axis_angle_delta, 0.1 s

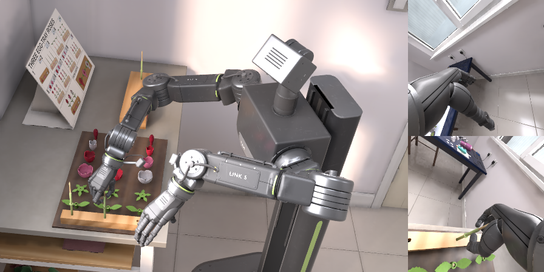R 556 -56 117, 0 0 -100, 79 62 0, 8, tips 14 25 90, 15 54 91, 5 37 62, -9 34 55, -18 33 50. L 484 273 353, 0 0 -100, -94 -34 0, 81, tips 13 10 103, 18 -89 104, 3 -90 105, -11 -90 102, -24 -88 86. Base. Camera 726 1116 1402, -28 -71 -65, -95 29 10

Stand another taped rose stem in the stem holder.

right position: 0.1 0.1 0.0; gripper: 0.2; thumb: 0.0 0.4 0.0; index: 0.0 -0.4 0.0; middle: 0.0 0.0 0.0; ring: 0.0 0.0 0.0; little: 0.1 0.0 -0.1
left position: 0.0 0.0 0.0
base: 0.0 0.0 0.0
